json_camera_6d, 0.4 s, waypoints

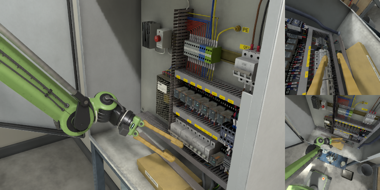R 97 170 848, 85 52 -6, -52 85 3, 33. Camera 651, 0 -91 -41
{"arm": {"position": [0.097, 0.170, 0.848], "rotation": [-0.069, -0.002, -0.998, -0.518, 0.855, 0.034], "gripper": 0.033}}

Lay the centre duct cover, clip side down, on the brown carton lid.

{"arm": {"position": [0.135, 0.133, 0.811], "rotation": [-0.141, 0.278, -0.950, -0.173, 0.938, 0.300], "gripper": 0.033}}
